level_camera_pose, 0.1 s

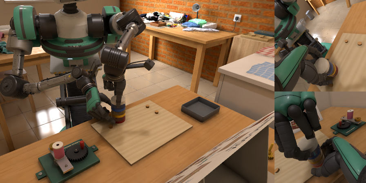R -70 449 649, 78 61 -10, -13 -1 -99, 47, tips 15 5 124, 15 89 125, 6 44 74, -10 40 66, -22 39 60. L -55 379 648, -2 100 1, 12 1 -99, 45, tips 13 -16 124, 24 -76 125, 7 -77 125, -10 -43 56, -22 -42 51. Base. Camera 478, 2 47 88, 100 -4 0
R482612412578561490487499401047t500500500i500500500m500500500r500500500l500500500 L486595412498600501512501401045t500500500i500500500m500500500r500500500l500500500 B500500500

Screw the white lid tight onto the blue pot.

R483612412578561490487499401047i500501500l501500500 L486596412499600501512501401030t504471493i498515497m500514496
